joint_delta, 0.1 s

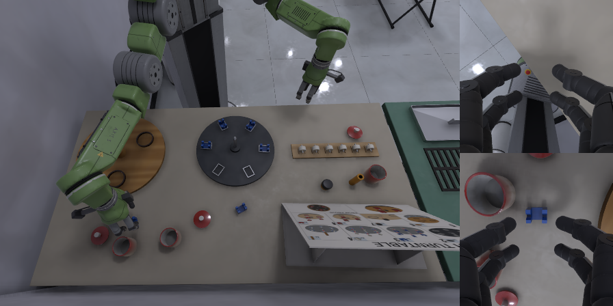R joints 52 3 57 35 144 106 -70, 388 -606 84, 4 -12 -99, -96 27 -7, 44, tips 18 -30 147, 18 30 146, -18 30 146, -18 -30 146. L joints -6 -40 83 54 140 119 -107, 419 160 88, 0 -1 -100, 29 -96 1, 34, tips 18 25 146, 18 -25 146, -18 -25 147, -18 25 147. Torso joints 782. Base. Camera 690 -420 774, -35 25 -90, 63 77 -3

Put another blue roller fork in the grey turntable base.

R500504476502513469516500t500499501i500500500m500500500r500500500 L547522493479500491457501t500501500i500500500m500501499r500499499 B500500500
